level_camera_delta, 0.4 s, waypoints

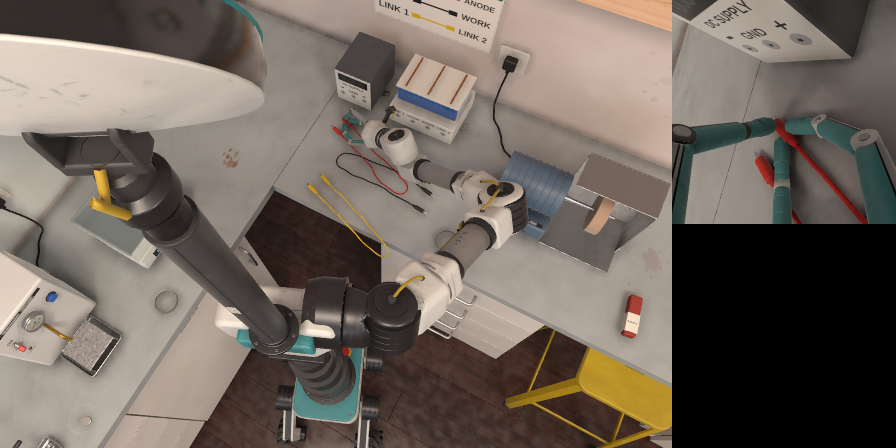R -74 1369 911, -51 56 65, 34 83 -44, 11, tips 0 -15 199, 9 3 202, -10 4 202. Base. Camera 2282, -8 92 38, 100 8 0

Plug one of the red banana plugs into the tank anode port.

R504470497500501500499t500500500i482500495m518501494 B500499500
